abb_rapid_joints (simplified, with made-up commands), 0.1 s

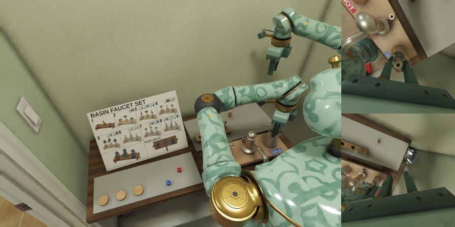R joints 123 26 -94 71 -119 130 -37, 565 -173 1140, 0 -1 -100, 59 -81 1, 32. L joints 105 -4 -86 96 -122 114 108, 362 -98 999, 0 0 -100, 71 -71 0, 29. Torso joints 280. Base. Camera -97 381 1675, 71 -9 -70, -23 -97 -10
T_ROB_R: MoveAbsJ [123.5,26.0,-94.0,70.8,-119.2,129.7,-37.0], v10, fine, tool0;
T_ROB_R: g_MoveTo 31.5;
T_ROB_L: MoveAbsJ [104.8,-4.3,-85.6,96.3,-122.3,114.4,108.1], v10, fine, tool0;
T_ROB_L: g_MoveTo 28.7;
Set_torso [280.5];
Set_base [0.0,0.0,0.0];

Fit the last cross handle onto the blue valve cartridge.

T_ROB_R: MoveAbsJ [123.5,26.0,-94.0,70.7,-119.2,129.7,-37.0], v10, fine, tool0;
T_ROB_L: MoveAbsJ [104.2,-4.1,-86.0,96.6,-122.6,114.0,108.3], v30, fine, tool0;
T_ROB_L: g_MoveTo 18.8;
